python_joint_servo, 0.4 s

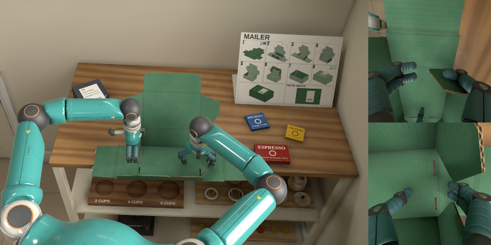R joints 112 64 -68 99 -94 89 -41, 576 -162 19, 15 1 -99, 22 -98 2, 71, tips 0 -45 144, 12 43 145, -12 44 145. L joints 130 52 -86 93 -78 85 81, 542 68 42, 2 0 -100, 97 22 2, 47, tips 0 33 130, 12 -31 131, -12 -31 131. Torso joints 300. Base. Camera -334 -269 1234, 66 12 -74, 23 -97 4
right.servo_j([1.947, 1.112, -1.180, 1.734, -1.648, 1.547, -0.722])
right.gripper.move(0.071)
right.move_thumb(0.000, -0.045, 0.144)
right.move_index(0.012, 0.043, 0.145)
right.move_middle(-0.012, 0.044, 0.145)
left.servo_j([2.268, 0.912, -1.497, 1.631, -1.368, 1.479, 1.422])
left.gripper.move(0.047)
left.move_thumb(0.000, 0.033, 0.130)
left.move_index(0.012, -0.031, 0.131)
left.move_middle(-0.012, -0.031, 0.131)
torso.move(0.300)
base.move(0.000, 0.000, 0.000)

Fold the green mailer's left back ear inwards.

right.servo_j([1.918, 1.116, -1.180, 1.735, -1.645, 1.508, -0.727])
right.gripper.move(0.056)
right.move_thumb(0.000, -0.046, 0.144)
right.move_index(0.012, 0.042, 0.145)
right.move_middle(-0.012, 0.032, 0.146)
left.servo_j([2.293, 0.831, -1.506, 1.562, -1.344, 1.482, 1.427])
left.gripper.move(0.044)
left.move_thumb(0.000, 0.031, 0.130)
torso.move(0.298)
